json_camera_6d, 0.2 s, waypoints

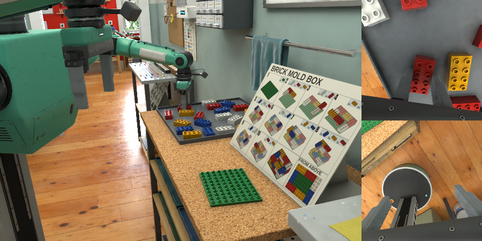R -159 -52 604, 5 94 33, -18 34 -92, 110. L 19 -65 1453, 4 94 33, -18 33 -93, 30. Base. Camera 451, -5 -94 -33
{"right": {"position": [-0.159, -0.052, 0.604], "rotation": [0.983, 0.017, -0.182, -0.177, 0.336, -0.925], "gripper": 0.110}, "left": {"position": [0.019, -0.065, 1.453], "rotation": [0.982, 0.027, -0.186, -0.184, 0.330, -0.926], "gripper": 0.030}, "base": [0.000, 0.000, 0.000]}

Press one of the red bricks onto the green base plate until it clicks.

{"right": {"position": [-0.159, -0.052, 0.604], "rotation": [0.983, 0.017, -0.182, -0.177, 0.337, -0.925], "gripper": 0.110}, "left": {"position": [0.019, -0.083, 1.446], "rotation": [0.982, 0.026, -0.186, -0.184, 0.330, -0.926], "gripper": 0.021}, "base": [0.000, 0.000, 0.000]}
